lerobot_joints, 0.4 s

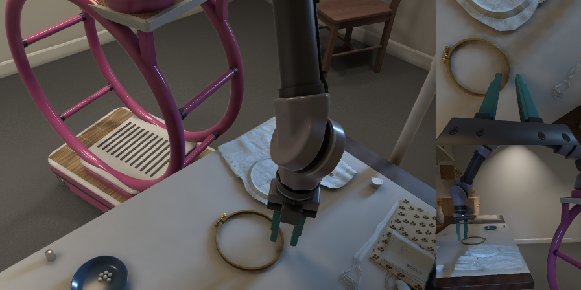R joints 17 68 -15 80 13 41 17, 814 -384 36, -1 0 -100, 94 34 0, 26. Camera 927 -774 634, -41 61 -68, 83 56 0
{"j1.pos": 16.7, "j2.pos": 68.2, "j3.pos": -14.7, "j4.pos": 79.8, "j5.pos": 13.5, "j6.pos": 41.1, "j7.pos": 17.1, "grip.pos": 33}

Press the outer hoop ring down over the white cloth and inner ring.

{"j1.pos": 17.1, "j2.pos": 70.5, "j3.pos": -14.4, "j4.pos": 78.3, "j5.pos": 14.0, "j6.pos": 39.9, "j7.pos": 17.4, "grip.pos": 33}
